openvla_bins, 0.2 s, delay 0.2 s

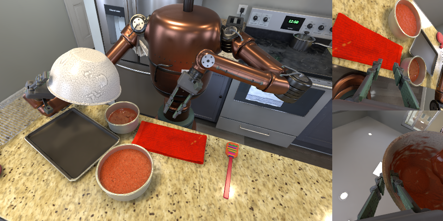R -382 -110 602, 68 -20 -71, 72 -3 70, 18. L 25 2 827, -50 80 33, -86 -49 -14, 37. Camera 712, 4 -72 -70

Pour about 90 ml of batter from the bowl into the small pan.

134 124 129 120 119 137 1 128 128 128 128 128 128 69
